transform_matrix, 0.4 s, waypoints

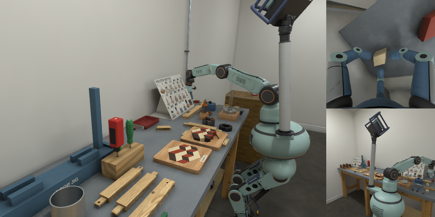R 643 -334 17, 20 -5 -98, -48 87 -14, 45, tips 0 -31 132, 27 15 133, -26 15 132. Base. Camera 60 1434 487, 39 -87 -29, -91 -42 2
matrix: -0.856 -0.476 0.203 0.643 -0.495 0.868 -0.050 -0.334 -0.152 -0.143 -0.978 0.017; gripper: 0.045; thumb: 0.000 -0.031 0.132; index: 0.027 0.015 0.133; middle: -0.026 0.015 0.132
base: 0.000 0.000 0.000

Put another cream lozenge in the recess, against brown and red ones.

matrix: -0.856 -0.476 0.203 0.642 -0.495 0.868 -0.050 -0.334 -0.153 -0.143 -0.978 0.017; gripper: 0.036; thumb: 0.000 -0.026 0.132; index: 0.023 0.013 0.133; middle: -0.022 0.013 0.132
